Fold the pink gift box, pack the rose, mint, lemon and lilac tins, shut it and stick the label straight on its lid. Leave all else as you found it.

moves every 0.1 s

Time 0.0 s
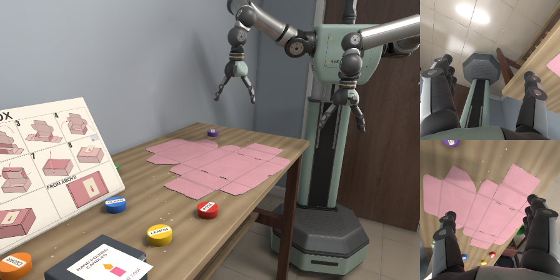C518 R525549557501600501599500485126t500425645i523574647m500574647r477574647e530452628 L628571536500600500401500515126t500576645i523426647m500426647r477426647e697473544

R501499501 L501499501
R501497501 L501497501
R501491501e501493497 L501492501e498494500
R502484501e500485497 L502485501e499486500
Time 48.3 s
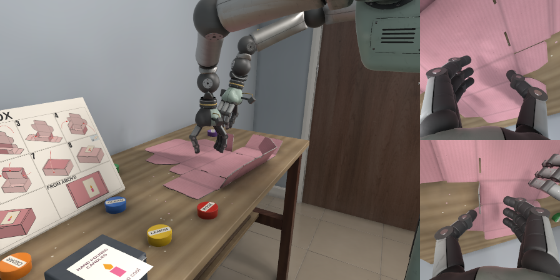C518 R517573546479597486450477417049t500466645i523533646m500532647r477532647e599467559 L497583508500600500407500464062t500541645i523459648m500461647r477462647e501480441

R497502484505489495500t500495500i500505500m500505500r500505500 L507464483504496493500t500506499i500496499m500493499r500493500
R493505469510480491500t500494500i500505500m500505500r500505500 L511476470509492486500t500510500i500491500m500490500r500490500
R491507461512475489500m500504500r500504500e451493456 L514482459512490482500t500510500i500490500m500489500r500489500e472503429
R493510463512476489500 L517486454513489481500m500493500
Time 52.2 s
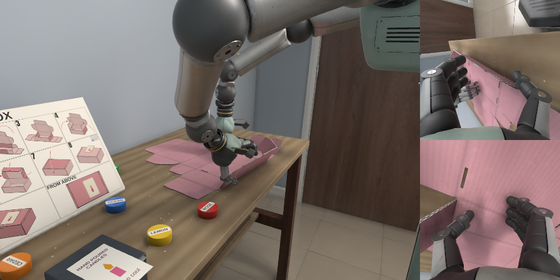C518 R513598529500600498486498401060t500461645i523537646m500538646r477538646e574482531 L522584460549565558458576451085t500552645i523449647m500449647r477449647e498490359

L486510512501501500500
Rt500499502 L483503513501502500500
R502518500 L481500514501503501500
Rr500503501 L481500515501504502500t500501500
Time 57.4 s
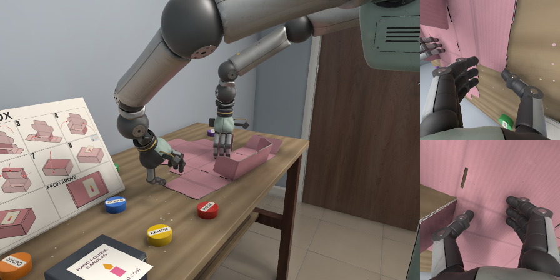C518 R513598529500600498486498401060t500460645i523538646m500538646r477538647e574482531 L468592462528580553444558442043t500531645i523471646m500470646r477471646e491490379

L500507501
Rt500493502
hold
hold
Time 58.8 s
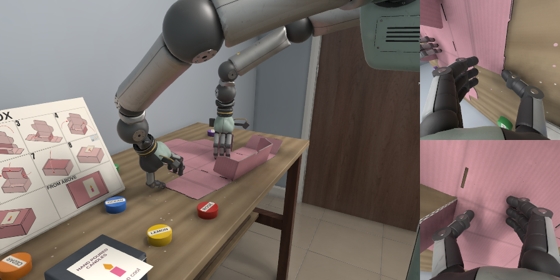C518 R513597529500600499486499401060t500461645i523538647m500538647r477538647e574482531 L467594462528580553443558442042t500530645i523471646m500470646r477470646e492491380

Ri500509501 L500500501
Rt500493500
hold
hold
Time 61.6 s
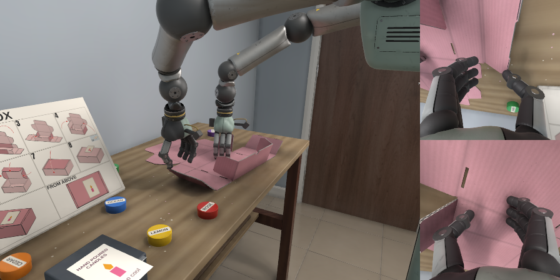C518 R513597529500600499486499401060t500461645i523538647m500538647r477539647e574482531 L474582471500598519433514427043t500532645i523471646m500470646r477470646e488483390

Rr500501501 L512495516491501506500t500481496
L512497515490501506500
L512498515490500507500
Rm500500501 L511500513491500507500t500490497
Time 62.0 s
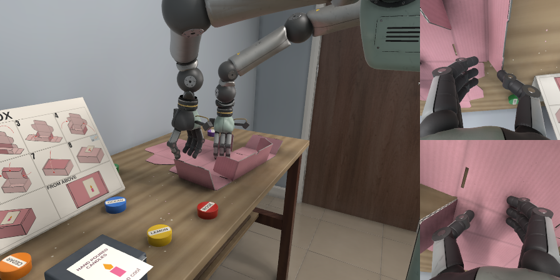C518 R513598529500600498486498401060t500461645i523538647m500539647r477539647e574482531 L478579476488599504432495427033t500521643i523471646m500470646r477470646e488481404

L509501510492500505500t500494498
Lt500499500
L501502502499500500500t500504501
Lt500511503
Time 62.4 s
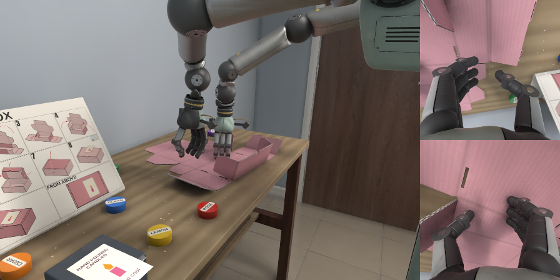C518 R513598529500600498486498401060t500461645i523538647m500539647r477539647e574482531 L480579477485599498432488427031t500520642i523471646m500470646r477470646e489481412

Rr500500501 L499500501t500512502
Lt500510502
Rt500494501 L497500498502499499500
L491497491508497495500
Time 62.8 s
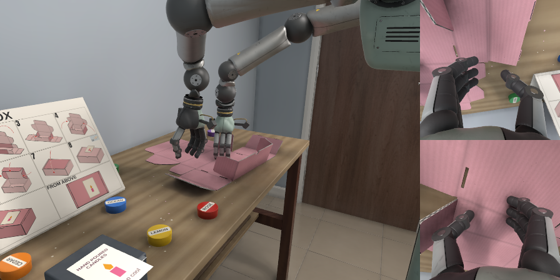C518 R513598529500600498486498401060t500461645i523538647m500539647r477539647e574482531 L479579477486599501433491426042t500530645i523471646m500470646r477470646e489481411

Rm500499501 L484495488514496492500t500502500
L480494492517497490500
L479495502519499488500t500501500
L477498517521502487500
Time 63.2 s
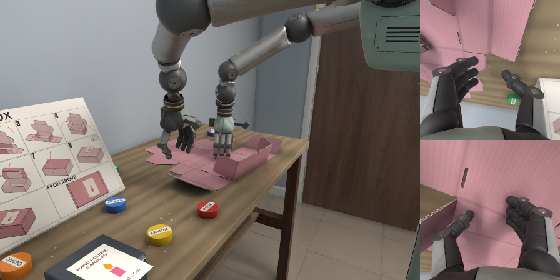C518 R513598529500600498486498401060t500460645i523538647m500538647r477538647e574482531 L471577475502596526437522426043t500531645i523471646m500470646r477470646e487481392

L480503526521504487500
L490508523519504488500
Rr500501500 L501514516515503489500
Rr500501500 L506519511513503490500
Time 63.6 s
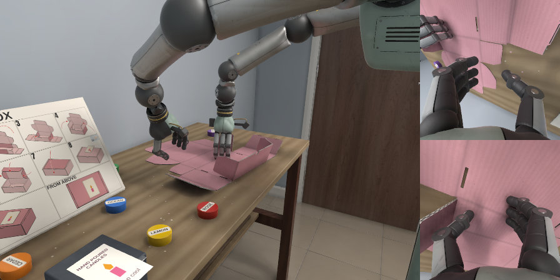C518 R513598529500600498486498401060t500460645i523538647m500538647r477538647e574482531 L468581485520584550439551439043t500531645i523471646m500470646r477470646e489487390

Rr500501500 L507524509510502492500
Rt500495501r500501500 L506528507505501496500
Rm500500501r500501500 L504528506
Rm500499500r500501500 L502523504
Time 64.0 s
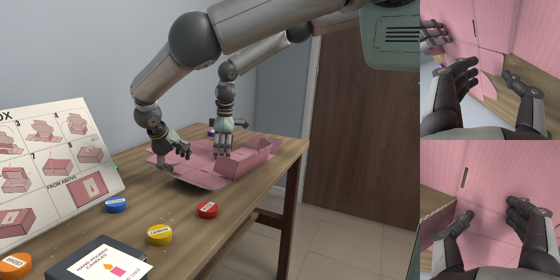C518 R513598529500600498486498401060t500460645i523538647m500538647r477538647e574482531 L471592487526580555441558443043t500531645i523471646m500470646r477470646e492495395

Rm500499500r500500501 L500514501
Rm500499500r500500501 L500507500
Rr500500501
Rr500500501
Ri500511501r500500501
Rr500500501
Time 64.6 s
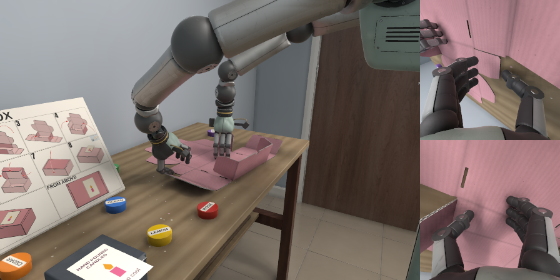C518 R513598529500600498486498401060t500460645i523538646m500538646r477538647e574482531 L471594487525580555441558443043t500531645i523471646m500470646r477470646e493497396

Rr500500501 L501501502
Rr500500501 L505501508t500502500
Rm500500501r500500501 L511501515500499499500
Rr500500501 L511501516t500502501
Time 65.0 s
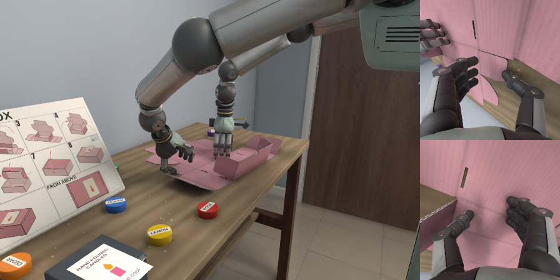C518 R513598529500600499486499401060t500460645i523538646m500538646r477538647e574482531 L473594490525580555442558442044t500532644i523471646m500470646r477470646e493498398

Rr500500501 L507501511
Rt500496501r500499500 L506502509
Rr500500501 L504503507t500498501
Rr500501500 L504503507
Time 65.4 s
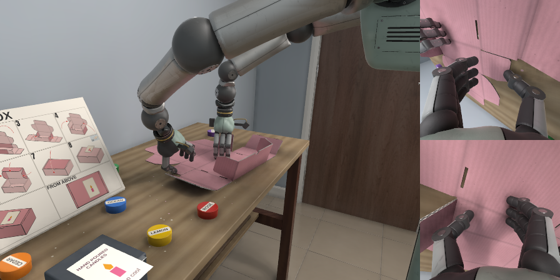C518 R513598529500600499486499401060t500460645i523538646m500538646r477538647e574482531 L474593491524581554442557441047t500535645i523471646m500470646r477470646e493497398

Lt500496500
L505502508501501500500
L505501508499501501500t500495500
L505498509498501501500t500493500
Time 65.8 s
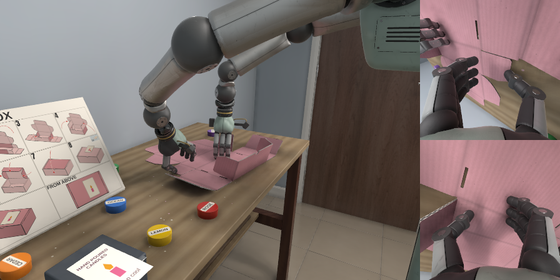C518 R513598529500600499486499401060t500460645i523538646m500538646r477538646e574482531 L474593491523582552441554440048t500536645i523471646m500470646r477470646e493497398

Rr500500501 L505496509497501502500t500492500
L506493509496501504500t500490499
L506491510494501505500t500488498
L507490510493501505500t500487498
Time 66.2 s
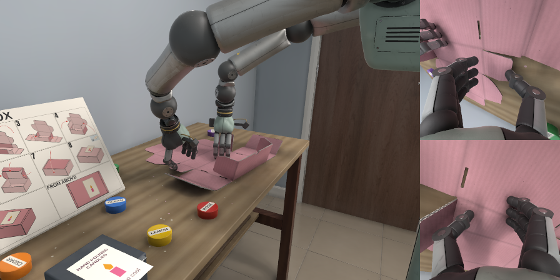C518 R513598529500600499486499401060t500460645i523538646m500538646r477538646e574482531 L475590493516589543437543435050t500538646i523471646m500470646r477470646e492494400

Ri500511502 L507491511493501505500t500485498
L508491512493501506500
L509491513492501507500t500484497
L510491514491501507500t500483497
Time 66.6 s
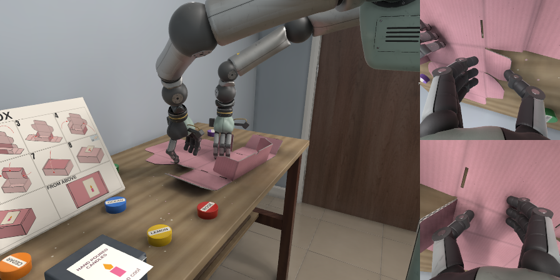C518 R513598529500600499486499401060t500461645i523538646m500538647r477538647e574482531 L477587494508594533434530431048t500536646i523471646m500470646r477470646e491490406

L510491514490500507500
L511493514490500507500t500484496
L511494514490501507500
Rt500496501 L511497513490501507500
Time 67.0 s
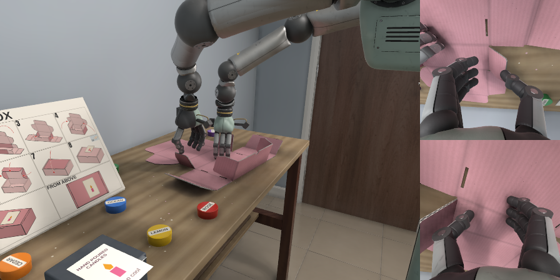C518 R513598529500600498486498401060t500461645i523538647m500538647r477538647e574482531 L480582499494599516431507428039t500527644i523471646m500470646r477470646e492486418

Rr500499500 L510498512490500507500t500490498
L507499508493500505500t500493499
Rt500496501 L503501504t500497500
Lt500500501
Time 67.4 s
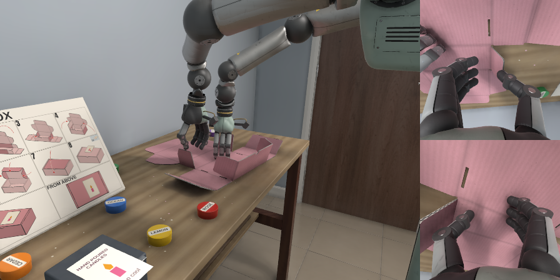C518 R513598529500600498486498401060t500461645i523539647m500539647r477539647e574482531 L482581502488599507431497428034t500522643i523471646m500470646r477470646e495485428

Lt500502501
Lt500504501
Lt500505501
Lt500505501
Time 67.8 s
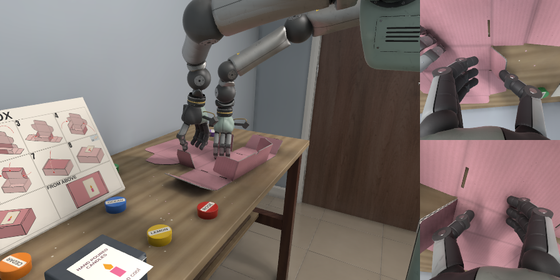C518 R513598529500600499486499401060t500461645i523539647m500539647r477539647e574482531 L482581501488599508431497428039t500527644i523471646m500470646r477470646e495485428

Rm500499501 Lt500505501
Ri500510502r500498501
hold
L498501500
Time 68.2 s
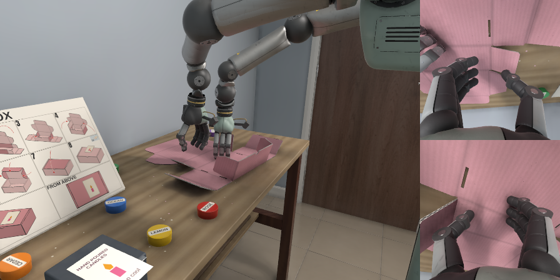C518 R513597529500600498486498401060t500461645i523538647m500538647r477538647e574482531 L482581501488599508431497428042t500531645i523471646m500470646r477470646e495485428

Ri500510501r500498500 L490501492505497497500
Rm500499500 L481501482511494493500t500501500
L479502477514495490500
Rt500495501i500509501r500497500 L483504481515499490500
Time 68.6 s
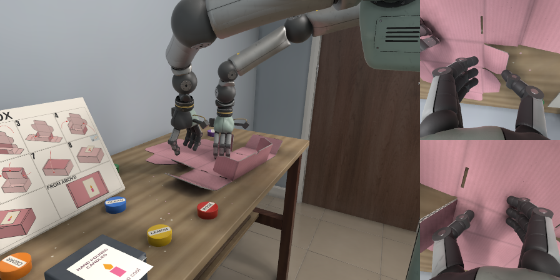C518 R513598529500600499486499401060t500461645i523538646m500538646r477538646e574482531 L476582494498597523436516425043t500531645i523471646m500470646r477470646e491486413

L487507486515501489500
L490509489515502489500
Rm500499501 L491509491515503489500
L492511492515503489500
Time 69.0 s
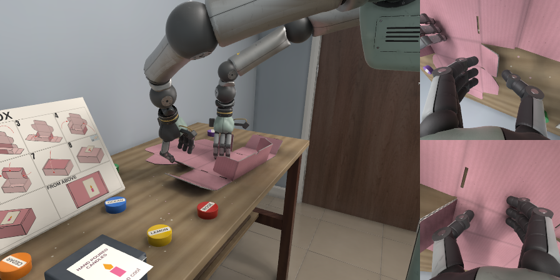C518 R513598529500600499486499401060t500460645i523538646m500538646r477538646e574482531 L472585490513590541438539432043t500531645i523471646m500470646r477470646e490491398

L494516494514503489500
L497520496514503489500
L502517505512503491500
L507512513508502493500
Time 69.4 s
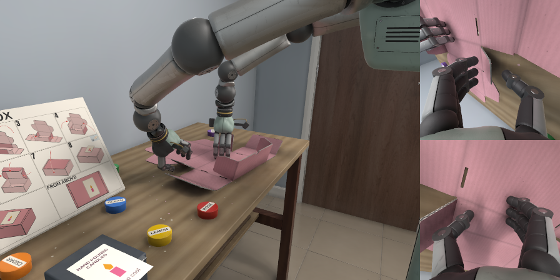C518 R513598529500600499486499401060t500460645i523538646m500538646r477538646e574482531 L472592490529576558443563447043t500531645i523471646m500470646r477470646e493498397

L510501519505501496500
Rt500497501i500510502 L511492521502500498500
L511484522501500499500
L511481523501501499500
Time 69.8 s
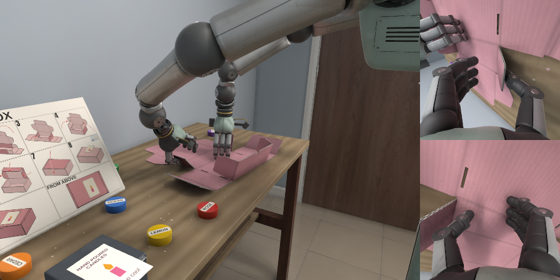C518 R513598529500600499486499401060t500460645i523538646m500538646r477538646e574482531 L477588499532573561445567449044t500532645i523471646m500470646r477470646e494499401

L511484525502501498500
L514489528503501497500
Rm500500501 L515498528503500497500
Rt500497500 L515507528504500497500
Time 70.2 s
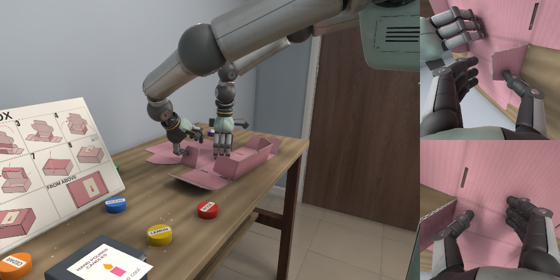C518 R513598529500600499486499401060t500460645i523538646m500538646r477538646e574482531 L482584508535569563447570452044t500533645i523471646m500470646r477470646e495499407

Ri500511502 L514517524503501497500
L511521519502501499500t500498500
L503507506497499503500
L495490492490497508500e489485485
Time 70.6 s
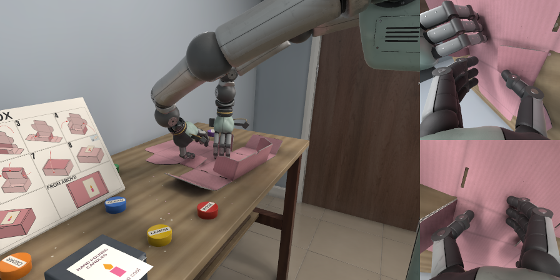C518 R513598529500600498486498401060t500461644i523538647m500538647r477538647e574482531 L486588515534570563446569452043t500531645i523471646m500470646r477470646e498503414

L491485485487497511500
L492492485485497511500t500498500i500501500m500501500r500501500
L494499488484498508500t500495500i500505500m500504500r500504500
L495502491482498504500t500492500i500508500m500508500r500508500
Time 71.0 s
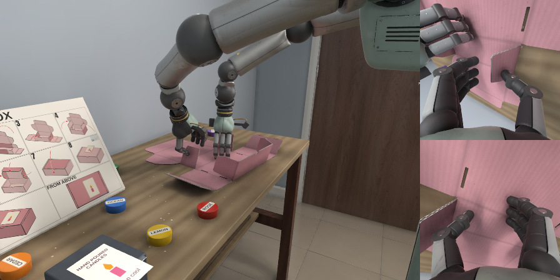C518 R513598529500600498486498401060t500460644i523538647m500538647r477538647e574482531 L482586508521586546440549436038t500528645i523473646m500472646r477472646e494495411

L496504493481498502500t500489500i500511500m500510500r500511500
Rt500497502 L497505494482499502500t500488500i500511500m500511500r500511500
L498504495485500502500t500489500i500511500m500511500r500512500
L500503497487500501500t500497499i500501500m500501500r500501500
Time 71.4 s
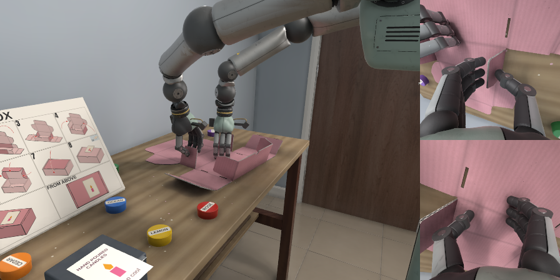C518 R513598529500600498486498401060t500461645i523538647m500538647r477538647e574482531 L481587505518595524440530426015t500517645i523485647m500484646r477485647e496490424

Ri500510501 L500503499489500501500t500488495i500506498m500506498r500506498
L501504499489500501500t500478490i500512496m500511496r500511496
L500504499490501501500t500471485i500517494m500516494r500516494
R503517499 L500503499490501502500t500477487m500513495r500513495
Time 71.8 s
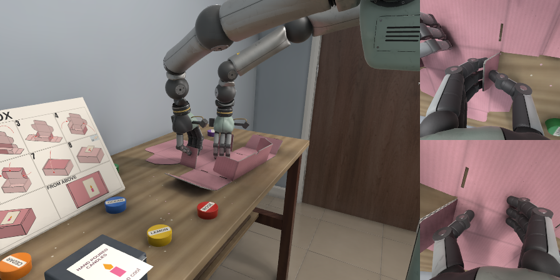C518 R513597529500600499486499401060t500461645i523538647m500538647r477538647e574482531 L481588504516598509439517422000t500505640i523490645m500490644r477491644e502488438

R503508499 L501503499492500502500t500485492m500509497r500509497
R505498498500501500500t500496500 L501503498493500502500t500490495i500509496m500507498r500507498
R508493491500505499500t500496500m500499500r500499500 L500504495494501503500t500492497i500509497m500506499r500506499
R511491483500510500500t500498500i500506500r500501500 L500504494495501504500t500494497i500508497
